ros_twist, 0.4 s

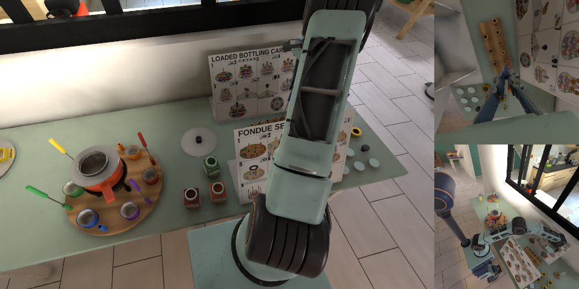R 545 -331 216, -2 1 -100, 99 11 -2, 11. Base. Camera -10 118 750, 55 -13 -83, -23 -97 0

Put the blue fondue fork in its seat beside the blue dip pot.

twist: {linear: {x: -0.003, y: 0.025, z: 0.137}, angular: {x: 0.01, y: 0.02, z: 0.04}}
gripper: {position: 0.000}
cmd_vel: {linear: {x: 0.000, y: 0.000}, angular: {z: 0.000}}
